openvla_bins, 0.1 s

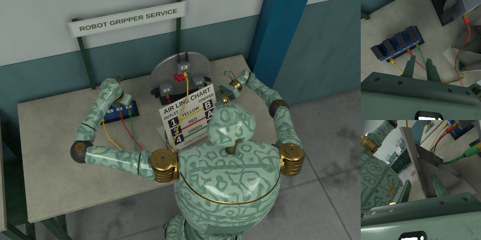R 169 -88 1828, -79 59 -14, -43 -38 82, 54. L -262 -82 1723, 11 22 97, 92 35 -19, 28. Base. Camera 1647, 3 -52 -85

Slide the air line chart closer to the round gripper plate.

124 131 127 127 126 128 125 128 128 128 128 128 128 65 128 128 128
